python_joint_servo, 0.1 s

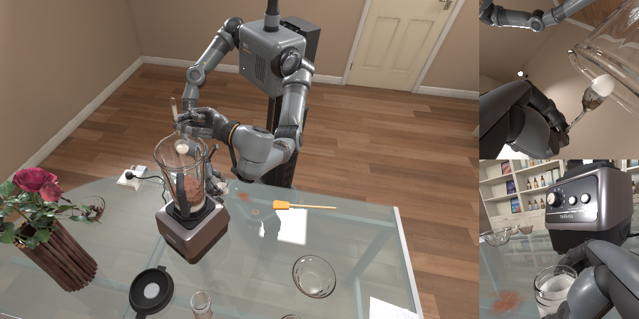R joints 63 6 -113 45 -135 -31 -93, 429 201 33, -38 67 -63, 74 63 23, 57, tips 17 8 124, 27 82 125, 6 82 125, -15 75 121. L joints 38 43 25 67 -70 93 20, 625 357 586, 87 -49 9, 47 87 15, 0, tips 17 -41 122, 24 -53 124, 6 -53 123, -14 -43 57. Torso joints 745. Camera 805 926 1035, -39 -59 -71, -84 54 1
right.servo_j([1.100, 0.109, -1.977, 0.784, -2.364, -0.548, -1.625])
right.gripper.move(0.057)
right.move_thumb(0.017, 0.008, 0.124)
right.move_index(0.027, 0.082, 0.125)
right.move_middle(0.006, 0.082, 0.125)
right.move_ring(-0.015, 0.075, 0.121)
left.servo_j([0.655, 0.743, 0.436, 1.170, -1.226, 1.620, 0.347])
left.gripper.move(0.000)
left.move_thumb(0.017, -0.041, 0.122)
left.move_index(0.024, -0.053, 0.124)
left.move_middle(0.006, -0.053, 0.123)
left.move_ring(-0.014, -0.043, 0.057)
torso.move(0.745)

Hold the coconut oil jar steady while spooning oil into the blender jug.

right.servo_j([1.098, 0.108, -1.976, 0.782, -2.365, -0.551, -1.627])
right.gripper.move(0.042)
right.move_thumb(0.017, 0.023, 0.123)
right.move_index(0.026, 0.074, 0.124)
right.move_middle(0.006, 0.078, 0.124)
right.move_ring(-0.015, 0.074, 0.120)
left.servo_j([0.634, 0.699, 0.477, 1.148, -1.176, 1.572, 0.409])
left.move_thumb(0.023, -0.074, 0.103)
left.move_index(0.022, -0.030, 0.111)
left.move_middle(0.006, -0.040, 0.116)
left.move_ring(-0.013, -0.043, 0.057)
